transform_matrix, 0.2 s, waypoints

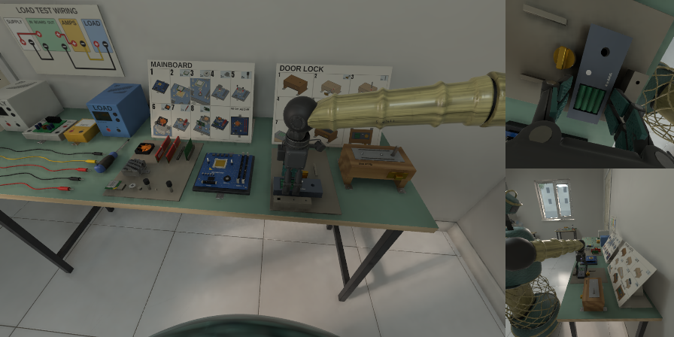R 630 -25 842, 0 0 -100, -100 -8 0, 67. Camera 133 13 1343, 73 12 -68, 16 -99 0
matrix: 0.082 -0.997 -0.001 0.630 -0.997 -0.082 0.001 -0.025 -0.001 0.001 -1.000 0.842; gripper: 0.067

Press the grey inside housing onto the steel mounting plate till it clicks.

matrix: 0.073 -0.997 0.004 0.630 -0.997 -0.073 -0.001 -0.025 0.001 -0.004 -1.000 0.830
